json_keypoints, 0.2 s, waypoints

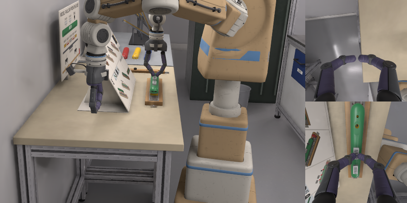R 308 -91 88, 0 0 -100, -99 -16 0, 1, tips 0 -7 146, 0 10 147. L 386 449 107, 0 0 -100, 12 -99 0, 4, tips 0 13 128, 0 -8 128. Base. Camera 25 1506 548, 17 -92 -34, -98 -19 4
{"right": {"points": [308.7, -91.3, 207.8, 318.7, -89.6, 87.8, 297.9, -93.1, 87.8], "thumb": [0.0, -7.3, 146.4], "index": [0.0, 10.4, 146.9]}, "left": {"points": [385.5, 449.0, 226.5, 387.2, 437.2, 106.5, 384.3, 461.4, 106.6], "thumb": [0.0, 13.0, 128.3], "index": [0.0, -7.9, 128.3]}, "base": [0.0, 0.0, 0.000]}

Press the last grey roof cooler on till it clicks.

{"right": {"points": [308.7, -91.3, 207.8, 318.1, -89.7, 87.8, 298.4, -93.0, 87.9], "thumb": [0.0, -4.9, 146.4], "index": [0.0, 4.4, 146.9]}, "left": {"points": [385.5, 449.2, 226.5, 387.0, 439.5, 106.4, 384.5, 459.4, 106.5], "thumb": [0.0, -1.0, 119.3], "index": [0.0, 11.1, 114.3]}}
